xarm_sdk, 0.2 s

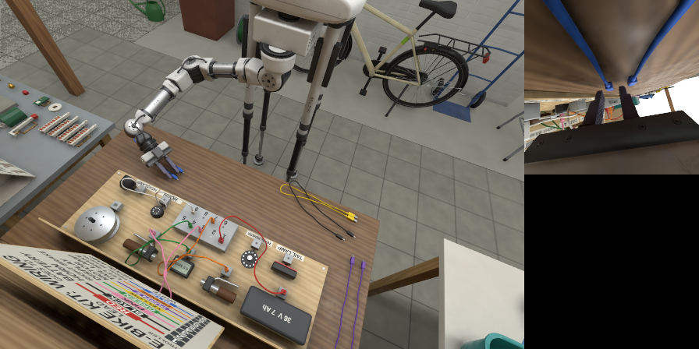R 660 -237 825, 20 79 -58, -97 25 0, 27. Base. Camera 1041 255 1658, -54 -16 -83, -41 91 9
arm.set_servo_cartesian([659.9, -237.1, 824.7, 179.9, 54.8, -104.6])
arm.set_gripper_position(208)
base.move(0.0, 0.0, 0.0)

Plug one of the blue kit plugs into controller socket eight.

arm.set_servo_cartesian([659.3, -237.5, 815.8, 179.9, 54.8, -104.6])
base.move(0.1, 0.0, 0.0)
